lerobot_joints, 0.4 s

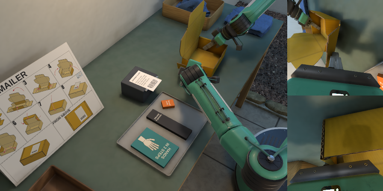R joints 103 22 -116 100 -122 56 -90, 677 -37 21, 59 10 -80, -9 99 6, 9. L joints 78 66 -81 103 113 -44 37, 636 257 87, 37 -69 -62, -4 65 -76, 0. Torso joints 458. Base. Camera 335 1044 838, 37 -56 -74, -82 -57 1
{"right_j1.pos": 102.6, "right_j2.pos": 22.0, "right_j3.pos": -116.4, "right_j4.pos": 100.5, "right_j5.pos": -121.8, "right_j6.pos": 56.2, "right_j7.pos": -90.1, "right_grip.pos": 8, "left_j1.pos": 78.1, "left_j2.pos": 65.7, "left_j3.pos": -81.1, "left_j4.pos": 103.0, "left_j5.pos": 113.3, "left_j6.pos": -43.6, "left_j7.pos": 37.0, "left_grip.pos": 0, "t1.pos": 458.3, "forward.pos": 0.0, "left.pos": 0.0, "turn_left.pos": 0.0}

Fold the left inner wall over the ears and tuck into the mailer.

{"right_j1.pos": 102.0, "right_j2.pos": 20.4, "right_j3.pos": -117.8, "right_j4.pos": 100.1, "right_j5.pos": -124.7, "right_j6.pos": 58.1, "right_j7.pos": -88.8, "right_grip.pos": 1, "left_j1.pos": 84.5, "left_j2.pos": 60.7, "left_j3.pos": -85.9, "left_j4.pos": 106.5, "left_j5.pos": 94.8, "left_j6.pos": -45.9, "left_j7.pos": 54.9, "left_grip.pos": 30, "t1.pos": 457.5, "forward.pos": 0.0, "left.pos": -0.1, "turn_left.pos": 0.0}
